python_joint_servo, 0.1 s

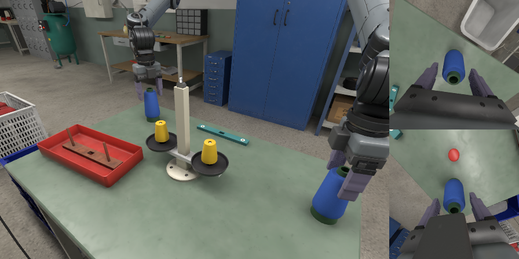R joints -13 16 -7 89 -42 -69 -10, 305 -258 856, -1 0 -100, 87 -49 0, 73. L joints 25 12 8 40 -18 -66 -74, 513 386 856, -1 0 -100, 98 19 -1, 74. Torso joints 682. Base. Camera 929 255 1171, -76 -38 -52, -45 90 -1
right.servo_j([-0.225, 0.285, -0.125, 1.551, -0.733, -1.202, -0.176])
right.gripper.move(0.073)
left.servo_j([0.430, 0.210, 0.133, 0.702, -0.318, -1.147, -1.300])
left.gripper.move(0.074)
torso.move(0.682)
base.move(0.000, 0.000, 0.000)

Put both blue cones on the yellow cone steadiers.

right.servo_j([-0.220, 0.292, -0.138, 1.536, -0.718, -1.183, -0.182])
right.gripper.move(0.037)
left.servo_j([0.438, 0.212, 0.123, 0.678, -0.308, -1.126, -1.304])
left.gripper.move(0.037)
